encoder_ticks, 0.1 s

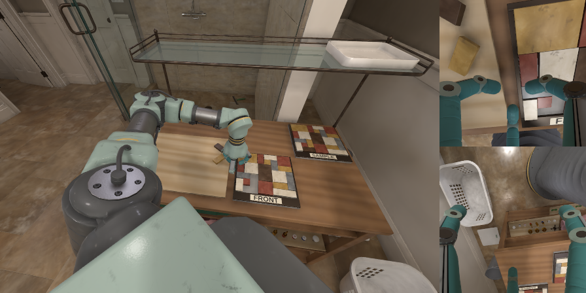R joints 90 59 -77 131 -125 124 119, 367 -264 235, 0 0 -100, 0 100 0, 142, tips 0 -82 147, 71 41 147, -71 41 147. L joints 67 63 -83 112 -135 97 -8, 424 340 52, 0 0 -100, 88 -47 0, 39, tips 0 28 132, 24 -14 133, -24 -13 132. Torso joints 327. Base. Head 47 46. Camera 80 59 623, 47 51 -72, 73 -68 0
3075,2722,1175,3537,631,3464,3400,142,0,-82,147,71,41,147,-71,41,147,2809,2765,1107,3320,515,3157,1952,39,0,28,132,24,-14,133,-24,-13,132,327,0,0,2048,2585,2568

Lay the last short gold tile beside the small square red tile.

3075,2722,1175,3536,631,3464,3399,142,0,-82,147,71,41,147,-71,41,147,2776,2827,1152,3233,554,3131,2046,39,0,27,132,24,-13,132,-24,-14,132,327,0,0,2048,2585,2568
